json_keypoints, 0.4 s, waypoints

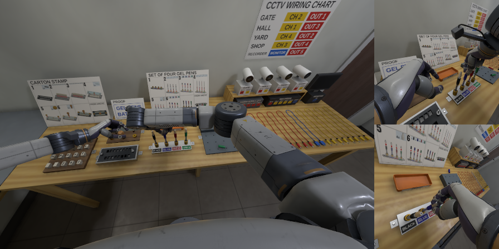R 540 64 137, 0 1 -100, 66 -75 0, 0, tips 13 39 124, 24 56 125, 6 53 124, -10 43 56, -22 42 51. L 533 248 175, 3 -73 -68, -92 24 -30, 10, tips 15 -29 124, 15 -64 125, 7 -44 74, -10 -40 66, -21 -39 60. Base. Head -7 49. Camera 127 -10 656, 66 -8 -75, -12 -99 0
{"right": {"points": [539.4, 63.0, 257.2, 533.4, 71.7, 137.2, 546.5, 56.6, 137.1], "thumb": [13.3, 39.2, 123.5], "index": [24.5, 55.8, 124.9], "middle": [5.8, 52.7, 124.4], "ring": [-10.3, 42.9, 55.5], "little": [-22.1, 42.0, 50.5]}, "left": {"points": [529.4, 336.1, 257.1, 519.1, 252.0, 170.8, 546.8, 244.7, 179.9], "thumb": [15.2, -29.0, 124.0], "index": [15.4, -64.3, 124.9], "middle": [6.5, -43.7, 74.1], "ring": [-9.9, -40.1, 66.0], "little": [-21.0, -39.0, 59.5]}, "base": [0.0, 0.0, 0.000], "head": [-0.120, 0.849]}

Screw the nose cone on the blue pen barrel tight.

{"right": {"points": [540.4, 63.5, 257.2, 533.6, 72.1, 137.2, 548.1, 55.2, 137.2], "thumb": [13.3, 37.1, 123.6], "index": [24.4, 58.0, 125.0], "middle": [5.7, 54.7, 124.4], "ring": [-10.7, 42.4, 56.1], "little": [-21.7, 42.0, 50.5]}, "left": {"points": [529.9, 336.8, 256.5, 519.5, 252.6, 170.2, 547.4, 245.2, 179.3], "thumb": [15.2, -28.5, 124.0], "index": [15.3, -64.4, 124.8], "middle": [6.4, -43.6, 73.4], "little": [-20.7, -39.0, 59.6]}, "base": [0.0, -0.1, 0.000]}
